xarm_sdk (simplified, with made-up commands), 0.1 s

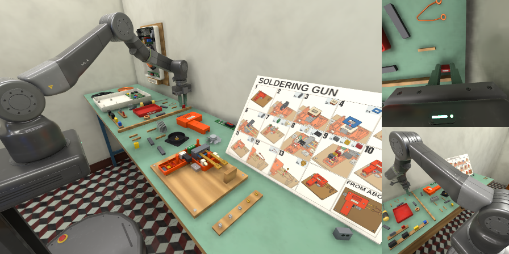R 747 158 26, 0 0 -100, 100 -1 0, 21. Base. Camera 191 -701 402, 51 72 -47, 80 -60 -5
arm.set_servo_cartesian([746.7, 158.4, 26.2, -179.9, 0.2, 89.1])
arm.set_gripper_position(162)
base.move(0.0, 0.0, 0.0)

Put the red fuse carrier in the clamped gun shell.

arm.set_servo_cartesian([746.7, 158.1, 32.6, -180.0, 0.2, 89.1])
arm.set_gripper_position(0)
base.move(0.0, -0.1, 0.0)
